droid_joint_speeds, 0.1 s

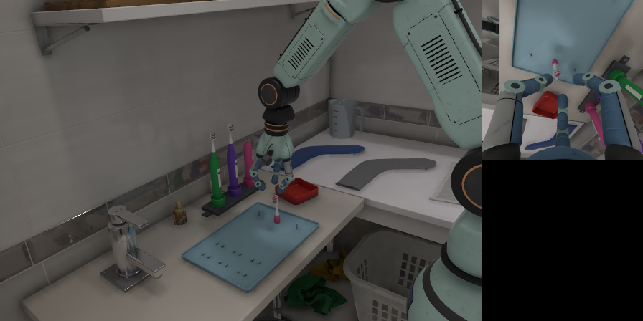R joints 3 19 113 1 36 3, 459 -19 117, 10 0 -99, 99 -12 10, 37, tips 0 -27 147, 23 13 146, -23 13 147. Torso joints 292. Base. Camera -75 696 573, 61 -69 -39, -76 -65 -6

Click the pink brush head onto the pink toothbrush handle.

[0.05, 0.14, -0.13, 0.00, 0.28, -0.12, 0.74, 0.000, 0.000, 0.000, 0.000, 0.000, 0.000, 0.000, 0.000, 0.000, 0.000, 0.000, 0.000, 0.00]
